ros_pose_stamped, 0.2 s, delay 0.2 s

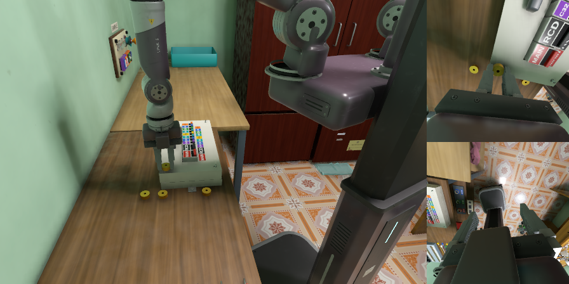R 388 -143 370, 0 0 -100, 0 -100 0, 94. L 195 479 81, -1 -1 -100, -27 -96 1, 23. Base. Camera -372 630 502, 75 -40 -52, -46 -89 2
right_pose: {position: {x: 0.3883, y: -0.1430, z: 0.3704}, orientation: {x: 1.000, y: 0.000, z: -0.001, w: 0.001}}
right_gripper: {position: 0.0940}
left_pose: {position: {x: 0.1951, y: 0.4790, z: 0.0810}, orientation: {x: 0.991, y: -0.135, z: -0.002, w: 0.007}}
left_gripper: {position: 0.0227}
base: {forward: 0.0000, left: 0.0000, turn_left: 0.000}

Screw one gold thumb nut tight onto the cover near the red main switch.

right_pose: {position: {x: 0.3879, y: -0.1435, z: 0.3704}, orientation: {x: 1.000, y: 0.000, z: 0.000, w: 0.000}}
left_pose: {position: {x: 0.1947, y: 0.4794, z: 0.0808}, orientation: {x: 0.845, y: -0.535, z: -0.002, w: 0.006}}
left_gripper: {position: 0.0000}
